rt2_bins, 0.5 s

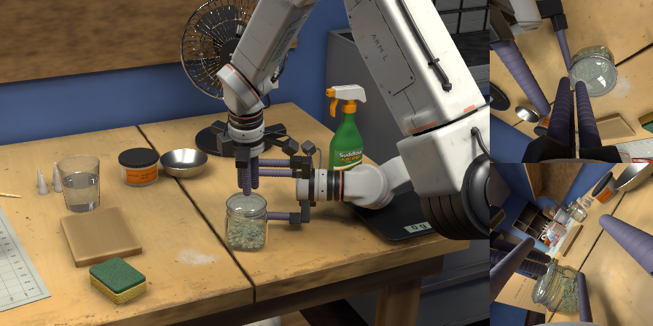R 655 301 86, 48 88 -2, 87 -48 -10, 116. L 604 330 109, 19 -10 -98, -85 48 -21, 13. Camera -535 812 746, 83 -35 -43, -39 -92 0

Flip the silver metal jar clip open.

0 141 122 125 162 188 132 0 127 128 122 127 127 129 227
